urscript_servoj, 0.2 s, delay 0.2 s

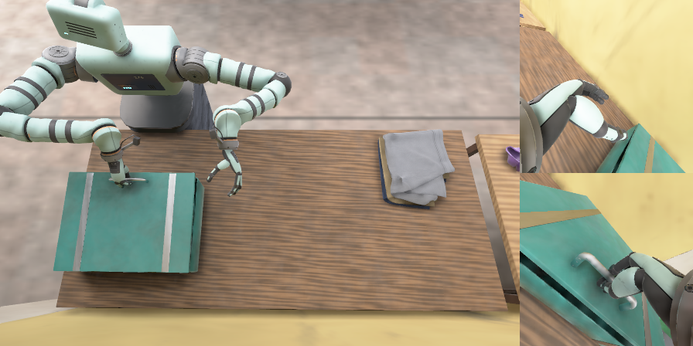R joints 116 42 -87 115 98 -98 132, 479 6 190, 0 0 -100, 100 0 0, 0, tips 11 42 101, 18 42 104, 2 39 102. L joints 19 82 14 129 72 -78 160, 534 350 312, 74 -57 -35, -51 -82 24, 63, tips 13 -2 105, 18 -77 105, 3 -78 105. Torso joints 183. Base. Camera 778 482 1135, -33 -1 -94, -1 100 -1
servoj([2.0279, 0.7277, -1.5170, 2.0012, 1.7029, -1.7039, 2.3043]) # right
rq_move(255) # right
set_thumb([0.011, 0.042, 0.101]) # right
set_index([0.018, 0.042, 0.104]) # right
set_middle([0.002, 0.039, 0.102]) # right
servoj([0.3356, 1.4348, 0.2530, 2.2432, 1.2565, -1.3544, 2.7850]) # left
rq_move(55) # left
set_thumb([0.013, -0.002, 0.105]) # left
set_index([0.018, -0.077, 0.105]) # left
set_middle([0.003, -0.078, 0.105]) # left
set_torso([0.183])
set_base([0.000, 0.000, 0.0000])

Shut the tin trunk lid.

servoj([2.0012, 0.7141, -1.5344, 2.0073, 1.6626, -1.6946, 2.3235]) # right
set_thumb([0.019, 0.067, 0.085]) # right
set_index([0.016, 0.025, 0.095]) # right
set_middle([0.004, 0.034, 0.099]) # right
servoj([0.3385, 1.4349, 0.2488, 2.2417, 1.2553, -1.3536, 2.7851]) # left
rq_move(54) # left
set_index([0.017, -0.077, 0.106]) # left
set_base([0.000, 0.000, -0.0001])
